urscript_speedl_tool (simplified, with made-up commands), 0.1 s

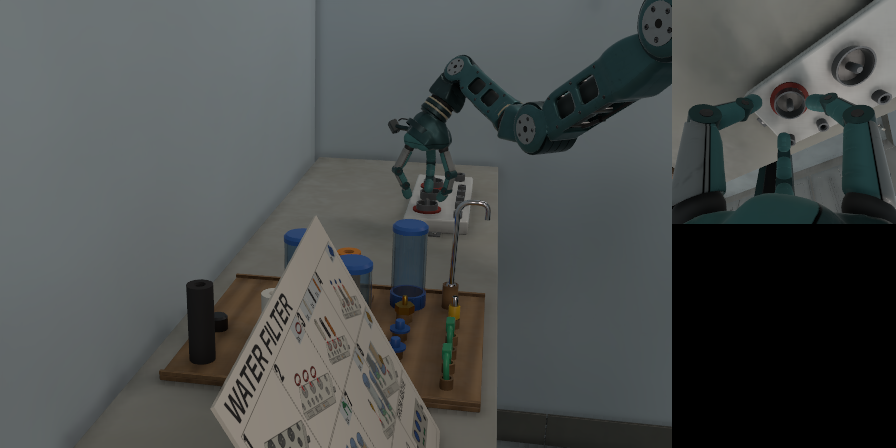R 190 480 1689, 0 100 1, 96 -1 27, 59, tips 0 -38 153, 33 19 153, -32 19 153. Base. Camera 554, 0 31 95, 100 -1 0

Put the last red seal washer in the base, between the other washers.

speedl(in_tool([-0.145, -0.168, -0.059, 0.00, 0.01, -0.32]), a=5)
rq_move(153)
set_thumb([0.000, 0.000, 0.000])
set_index([0.000, 0.000, 0.000])
set_middle([0.000, 0.000, 0.000])
set_base([0.000, 0.000, 0.00])
